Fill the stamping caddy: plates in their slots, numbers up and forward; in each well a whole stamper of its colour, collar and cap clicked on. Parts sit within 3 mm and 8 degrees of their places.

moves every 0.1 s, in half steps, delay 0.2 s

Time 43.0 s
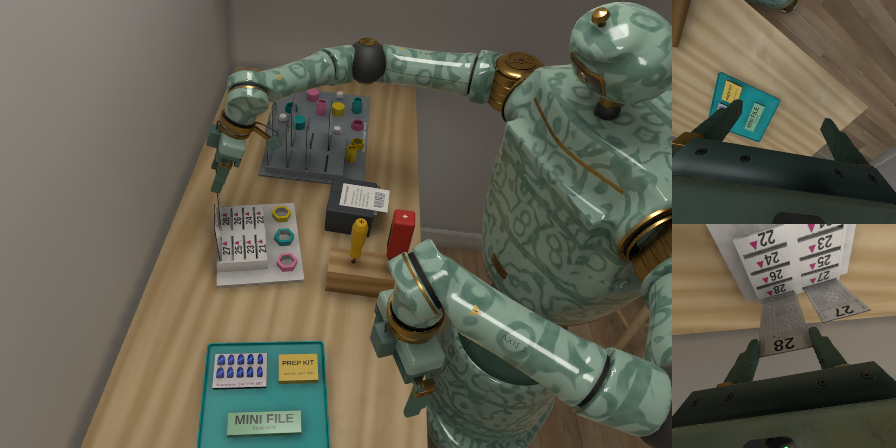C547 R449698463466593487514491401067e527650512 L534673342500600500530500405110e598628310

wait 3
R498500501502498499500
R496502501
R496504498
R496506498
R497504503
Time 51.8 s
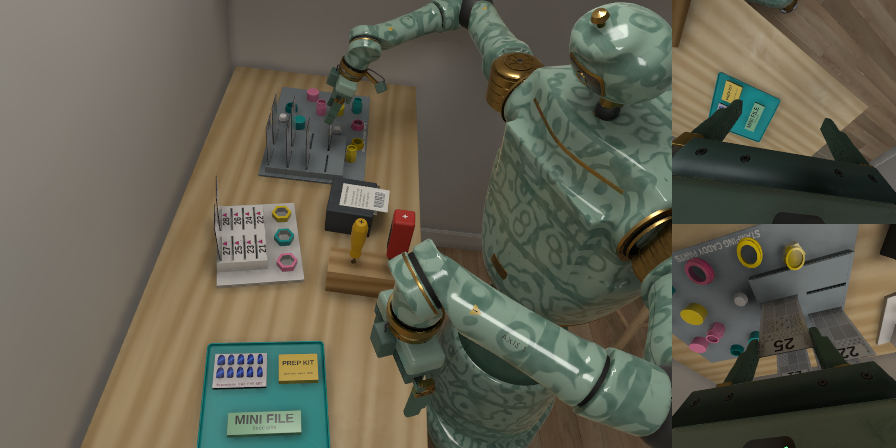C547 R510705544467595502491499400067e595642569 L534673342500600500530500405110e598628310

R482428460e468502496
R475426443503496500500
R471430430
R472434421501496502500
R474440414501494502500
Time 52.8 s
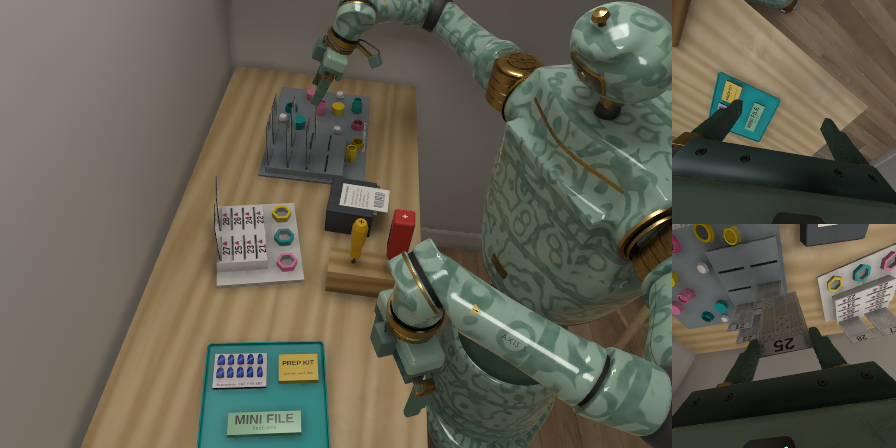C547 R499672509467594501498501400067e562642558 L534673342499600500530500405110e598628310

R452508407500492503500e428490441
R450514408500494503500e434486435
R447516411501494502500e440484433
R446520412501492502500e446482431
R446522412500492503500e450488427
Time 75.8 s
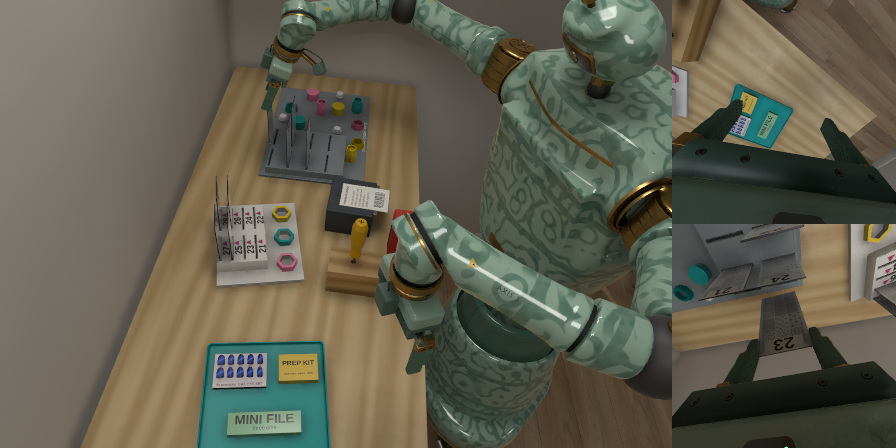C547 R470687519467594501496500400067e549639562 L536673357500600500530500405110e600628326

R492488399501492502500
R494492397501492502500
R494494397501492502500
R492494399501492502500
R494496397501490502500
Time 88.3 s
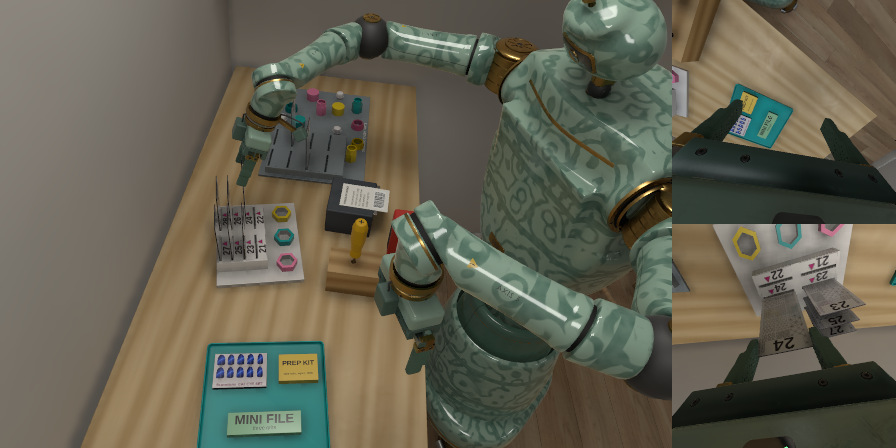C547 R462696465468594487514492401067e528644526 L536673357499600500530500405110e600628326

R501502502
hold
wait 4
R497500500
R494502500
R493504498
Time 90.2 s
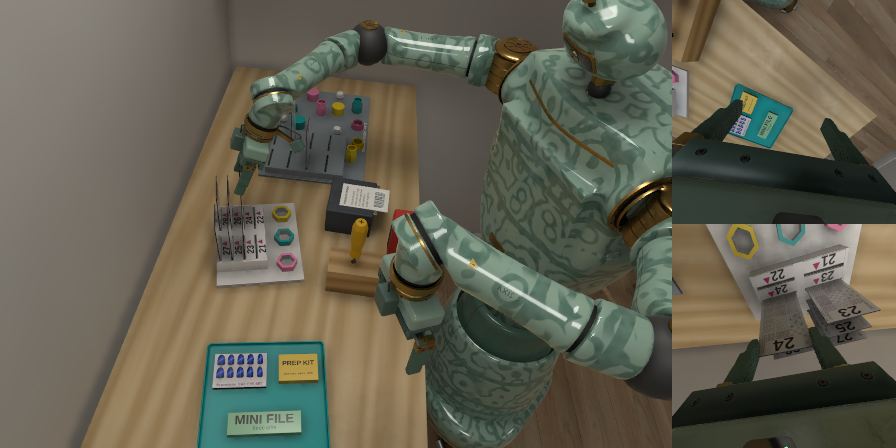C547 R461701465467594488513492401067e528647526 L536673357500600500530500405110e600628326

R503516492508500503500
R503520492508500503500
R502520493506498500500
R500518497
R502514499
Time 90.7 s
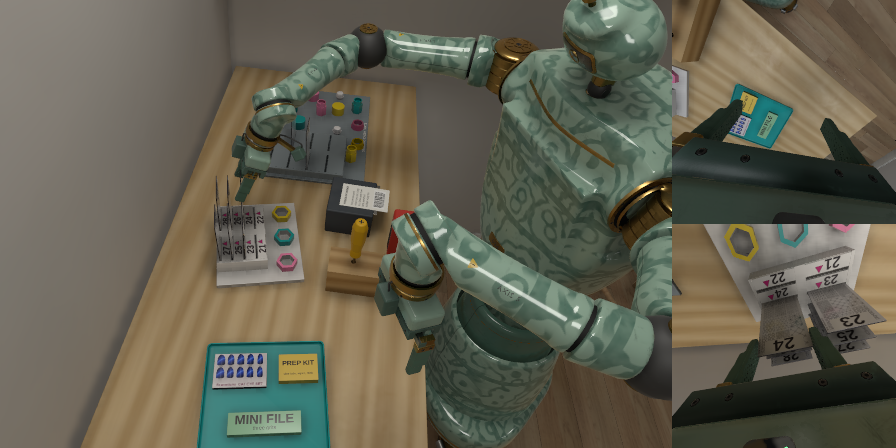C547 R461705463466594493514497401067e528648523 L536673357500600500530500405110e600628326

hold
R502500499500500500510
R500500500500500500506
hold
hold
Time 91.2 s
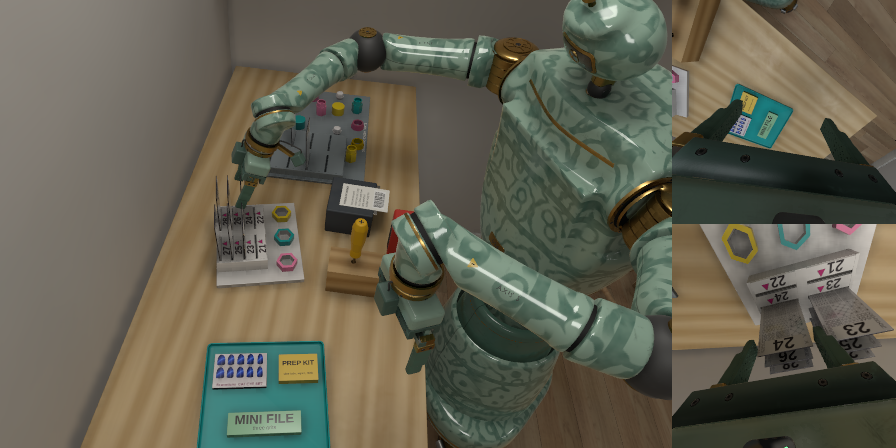C547 R461707463466594493514498401073e528649522 L536673357499600500530500405110e600628326

hold
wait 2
R501476502
R501456502
R503448503
R506452510500502500500
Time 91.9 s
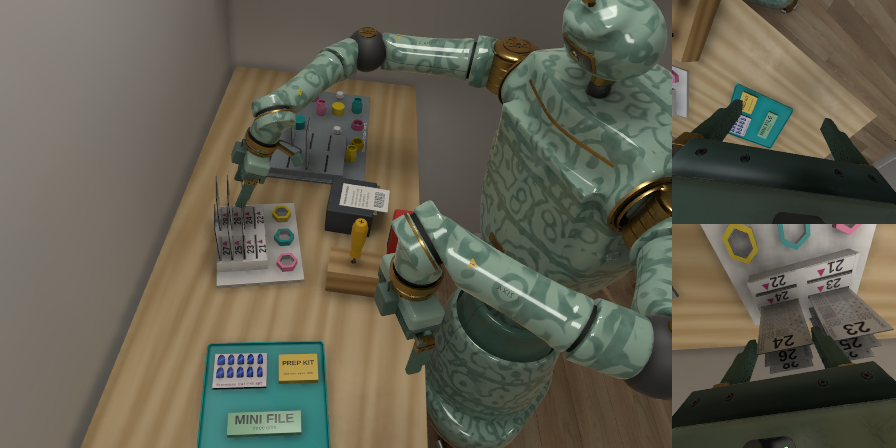C547 R461703463466594493514498401073e528646523 L536673357500600500530500405110e600628326

R508460528
R512468545500502500500
R519476565500504500500
R524484583499506498500
R528494594500508497500
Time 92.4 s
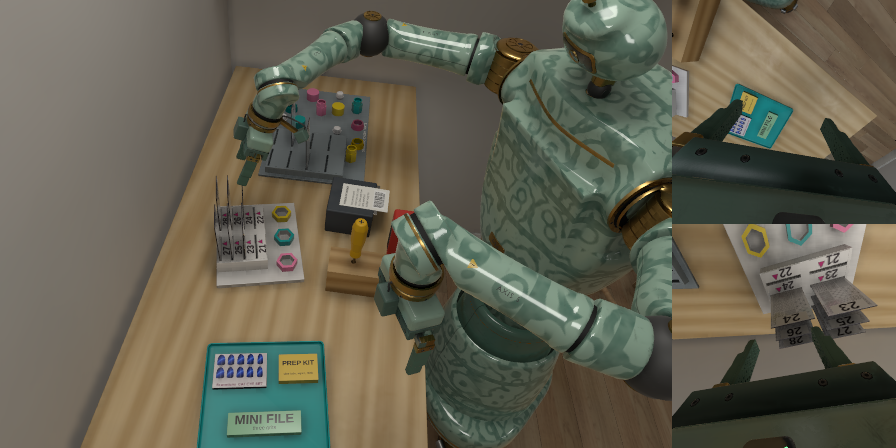C547 R464693471466594493513498401073e530641532 L536673357500600500530500405110e600628326

R529500599500510497500
R529502599500510497500
R529504599500510497500
R529508599500510497500
R529508599500510497500
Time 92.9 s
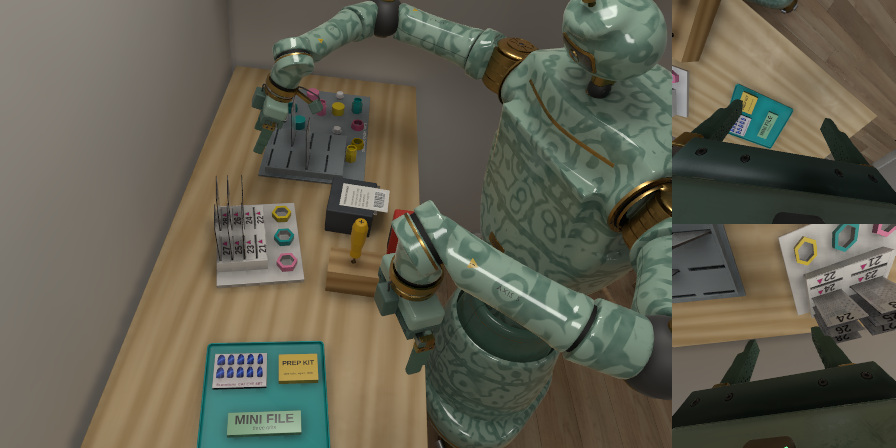C547 R472692500466594496504497400073e542641553 L536673357500600500530500405110e600628326

R529510599502510496500
R529510599502510496500
R531510597502508499500
R528512594502508499500
R524512583500506497500
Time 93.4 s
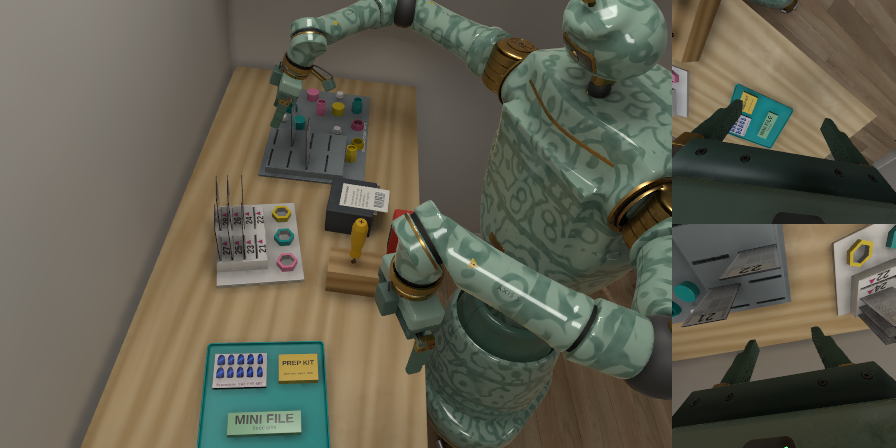C547 R478695524468595499496498400073e557643569 L536673357500600500530500405110e600628326

R520510567499504498500
R516508549500504500500
R512508535
R507506523
R506502516
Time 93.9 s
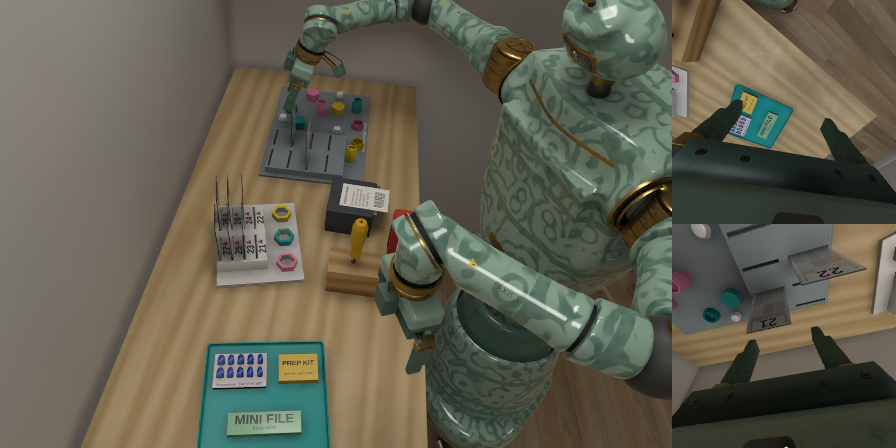C547 R484698543468595500491498400073e567644575 L536673357499600500530500405110e600628326

R502500509
hold
hold
hold
hold
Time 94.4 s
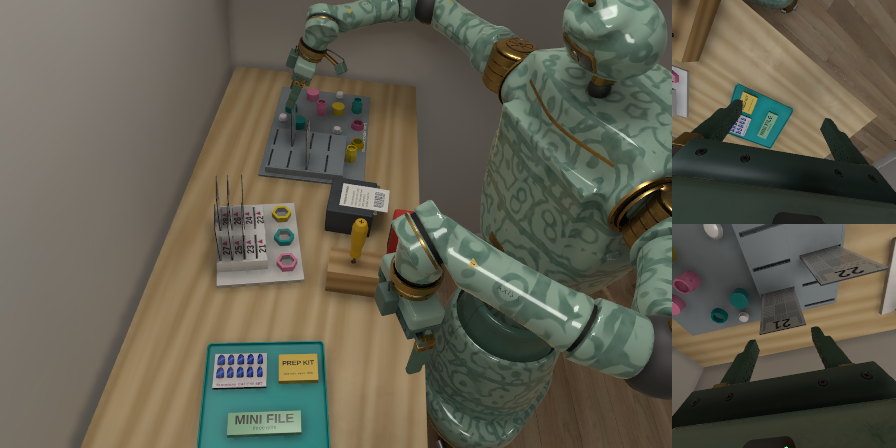C547 R485699546469595501491498400073e568644576 L536673357499600500530500405110e600628326

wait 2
R503510500501500502500
R504522499
R504532499
R503538500
R500532500
R502520499
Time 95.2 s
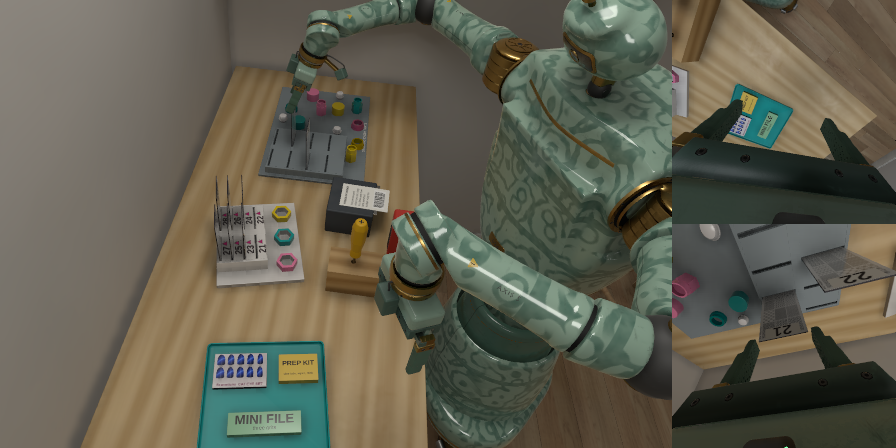C547 R485704546468595502491498400073e568645576 L536673357499600500530500405110e600628326

R502508499
hold
hold
R501498502501500502460
R501498502501500502460
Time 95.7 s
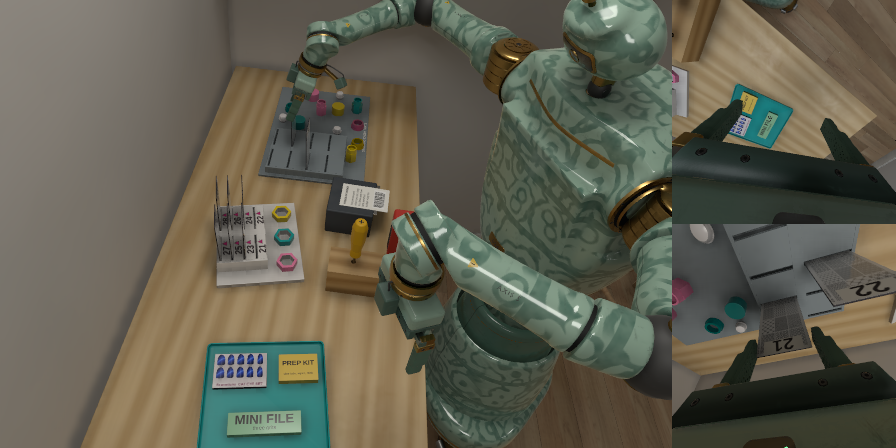C547 R485708546468595502491499400073e568646576 L536673357499600500530500405110e600628326

R500500500500500500460
R500500500500500500490
R502500499500500500490
R502500499500500500490
hold
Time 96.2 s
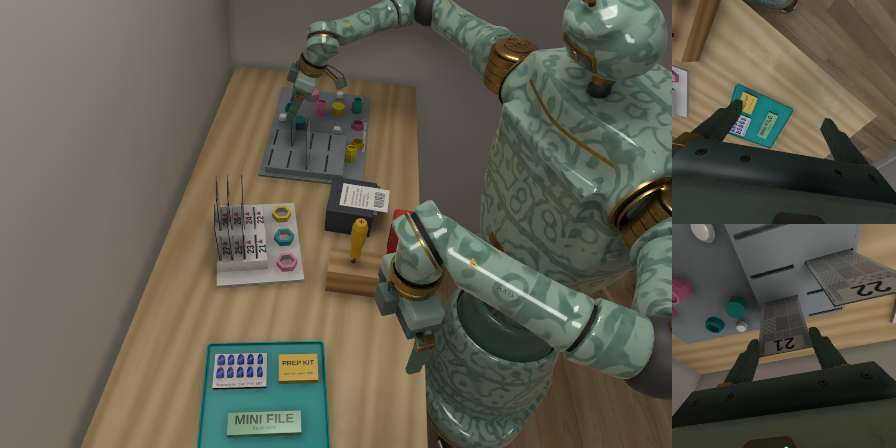C547 R485708546468595502491499400067e568646576 L536673357499600500530500405110e600628326

hold
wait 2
R500478500
R499456498
R498444489
R498444473500498500500
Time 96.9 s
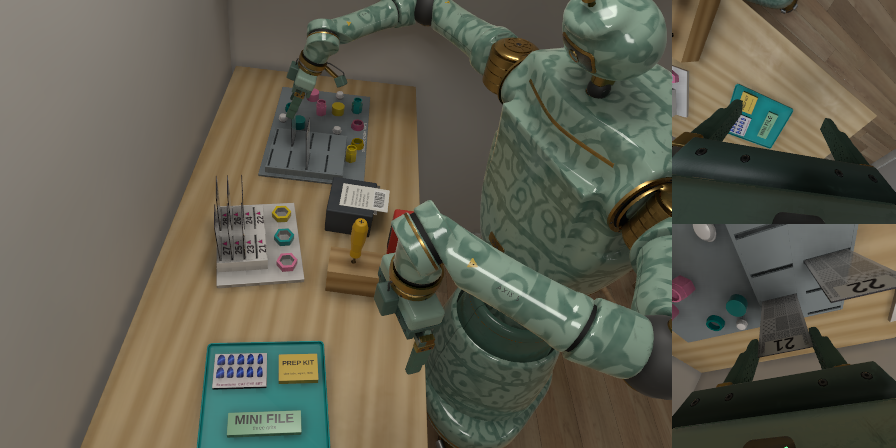C547 R485704546468595502491499400067e568645576 L536673357500600500530500405110e600628326

R494446450
R489450425501496502500
R487456408501494502500
R488464400501494502500e446480462
R487472395501494502500
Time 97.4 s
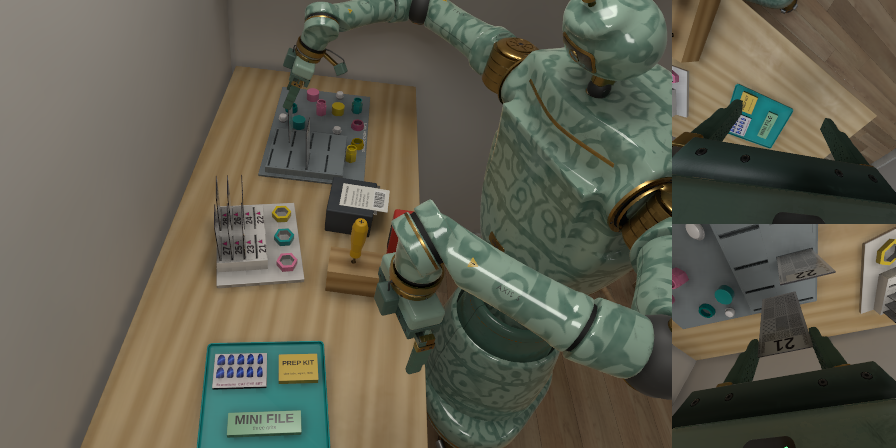C547 R483690530467594501494499400067e560643571 L536673357500600500530500405110e600628326

R487478393501492502500
R487486393501490502500
R486490391501490502500
R486494391501492502500
R487496393501492502500
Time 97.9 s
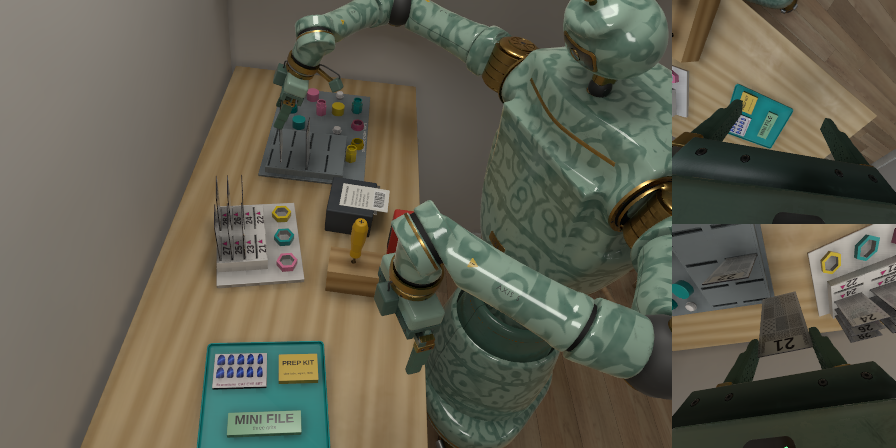C547 R479685497467594501502502400067e544638556 L536673357500600500530500405110e600628326

R487496393501492502500
R487498393501492504500
R487500393501492504500
R487502393501492502500
R487508393501492502500
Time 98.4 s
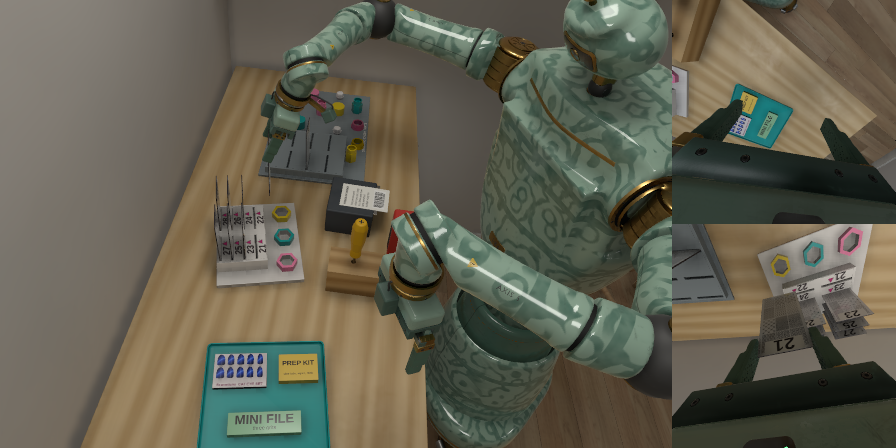C547 R475685470465594500509503400067e531636533 L536673357499600500530500405110e600628326

R487514395500492503500
R488522413
R491530434500496503500
R496534461
R498534483
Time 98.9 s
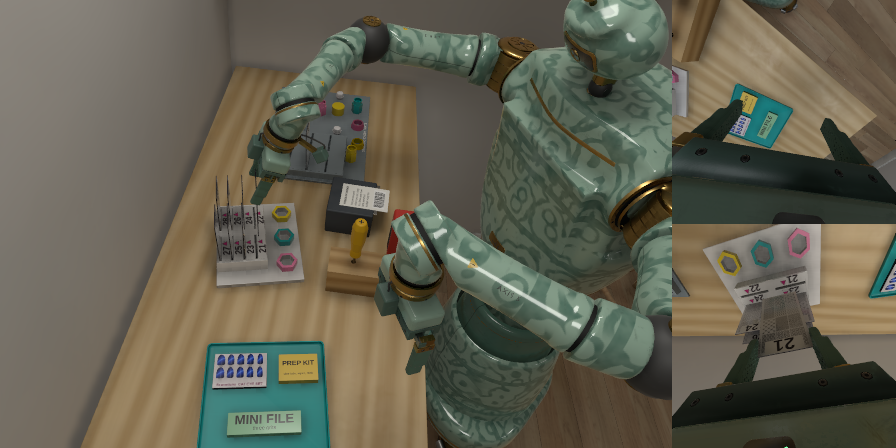C547 R472691443465594499514505401067e526639508 L536673357499600500530500405110e600628326

R500528494
R500518500500500500500
R501508502
R501502502
hold
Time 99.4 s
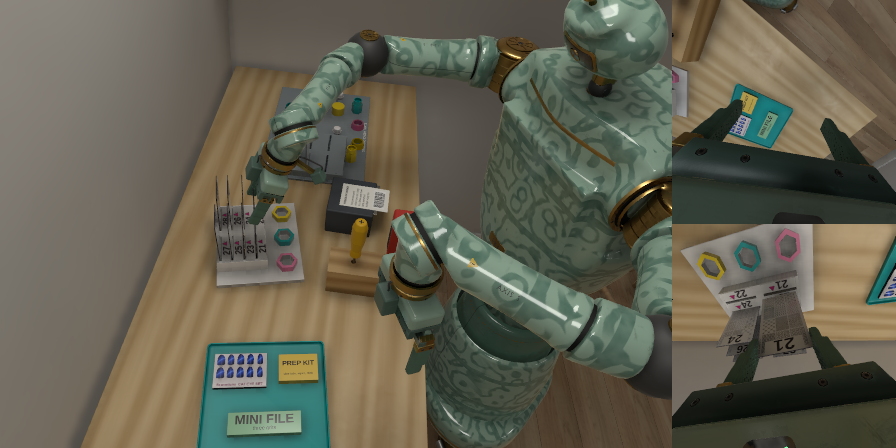C547 R472696441465594499514504401067e526642506 L536673357499600500530500405110e600628326

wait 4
R503506500
R503512500499500498500
R501512502
R498508501
R500504497
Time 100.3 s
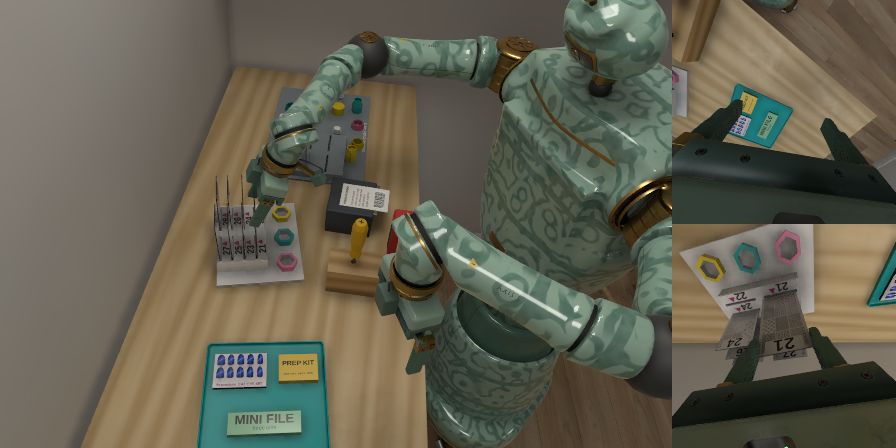C547 R472699441465594499514504401067e526644506 L536673357500600500530500405110e600628326

R500504494
R503506497
R503506500498500501500
R501504502
hold
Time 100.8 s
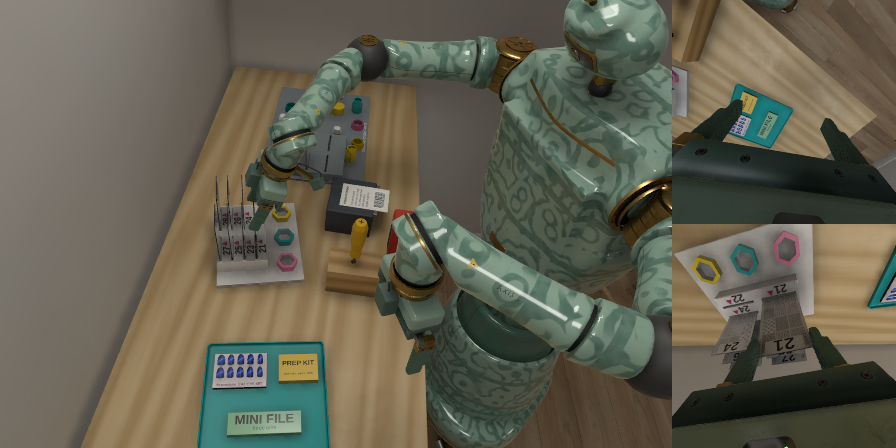C547 R472701441465594499514504401067e526645506 L536673357499600500530500405110e600628326

hold
hold
R502506506494500500500
R502514509492500499500
R502522509492500499500
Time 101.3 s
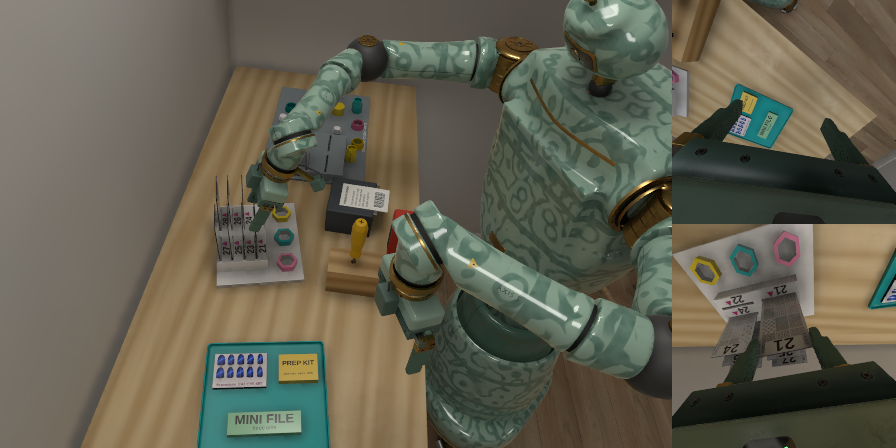C547 R472702441465594497514502401067e526646507 L536673357499600500530500405110e600628326

R501522504
R501518502497500500500
R501514502
hold
R503502500500500500510
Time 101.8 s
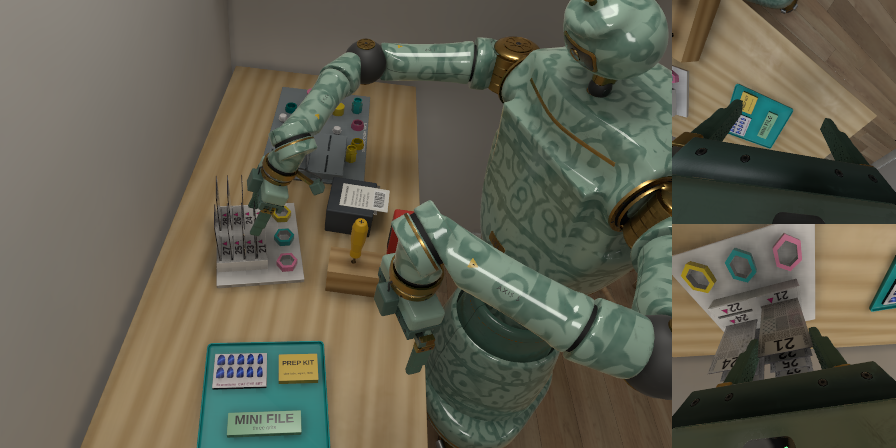C547 R472707443465594493514497401067e526650510 L536673357499600500530500405110e600628326

R502500499500500500506
hold
hold
R501498502
hold
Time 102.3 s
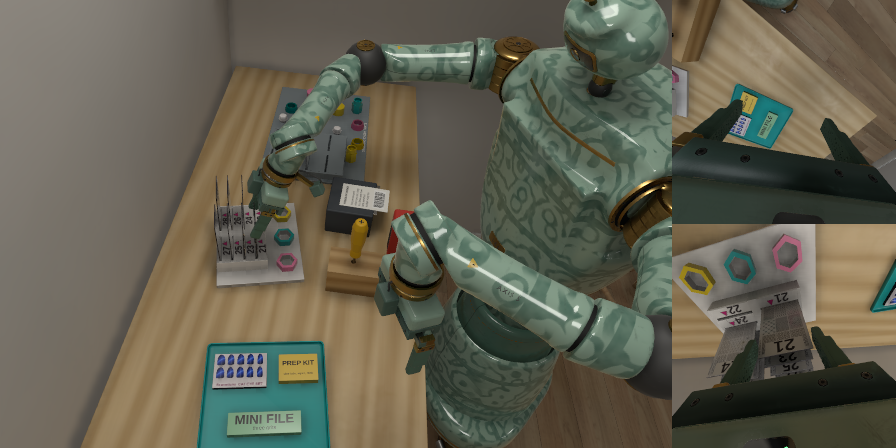C547 R472708442465594493514498401073e526650510 L536673357500600500530500405110e600628326

hold
hold
R500476500
R501454502
R504446507
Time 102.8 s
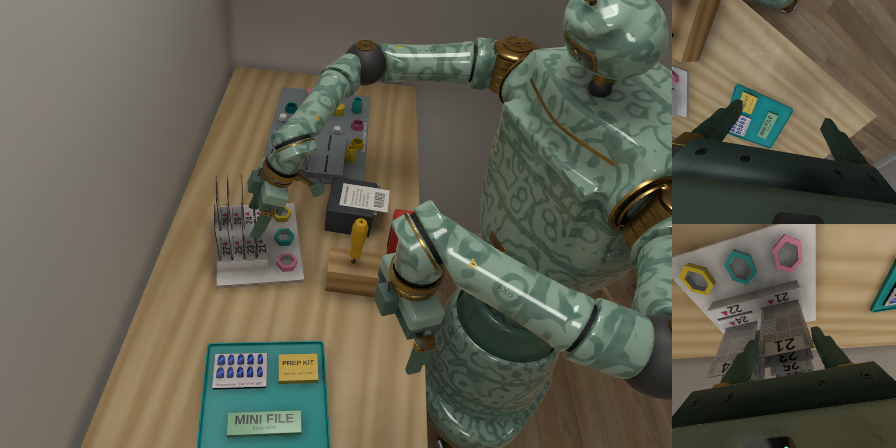C547 R472704443465593493514497401073e526649510 L536673357500600500530500405110e600628326

R505450515
R510458533502502499500e503482537
R517468557502504499500
R524478580500506497500
R530486596500508497500
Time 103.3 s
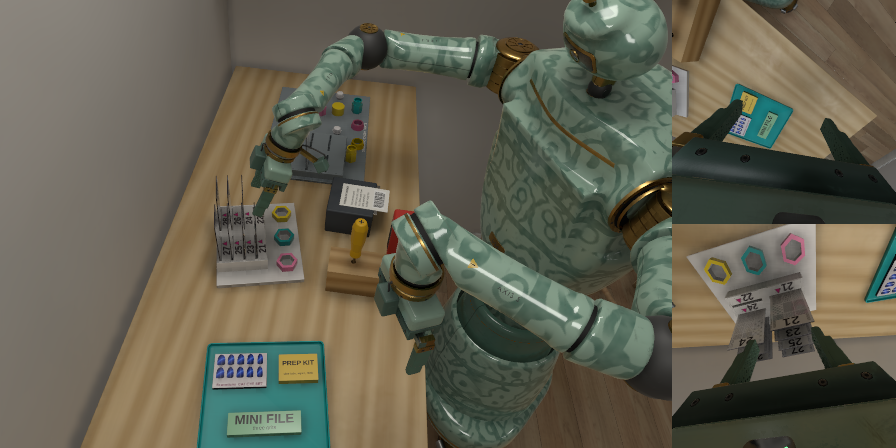C547 R474693450465594494513498401073e527642518 L536673357500600500530500405110e600628326

R532496605500510497500
R532502607500510497500
R532506607500510497500
R533508606502512496500
R533508606502512496500
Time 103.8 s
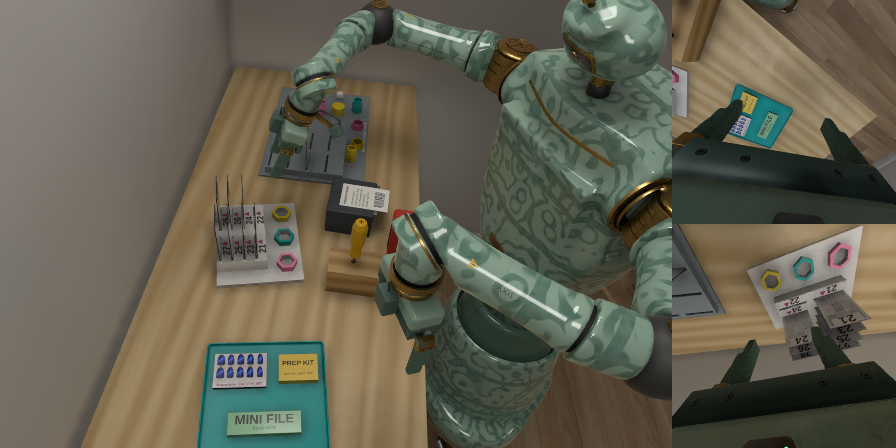C547 R483692481466594497503498400073e535641544 L536673357500600500530500405110e600628326

R533508606500512497500
R533510606500512497500
R532512605500510497500
R528514594500508497500
R527514580500506497500
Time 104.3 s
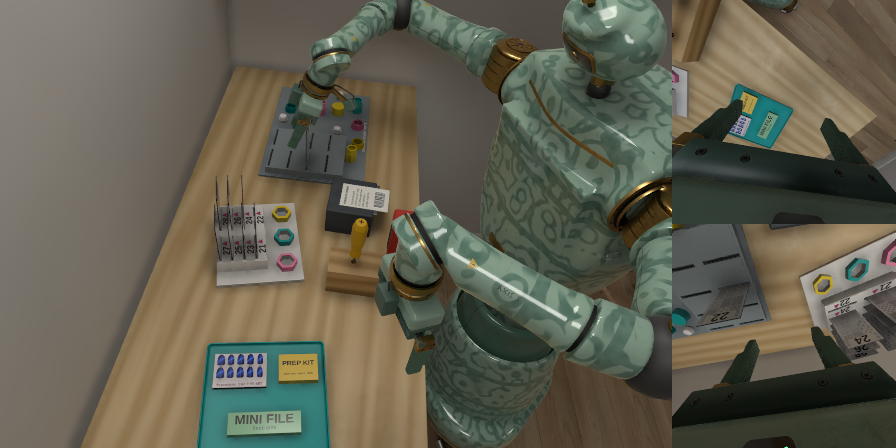C547 R490695507467595500494498400073e552643565 L536673357500600500530500405110e600628326

R520510560
R512508542502502499500
R509506529
R506504519
R505500509
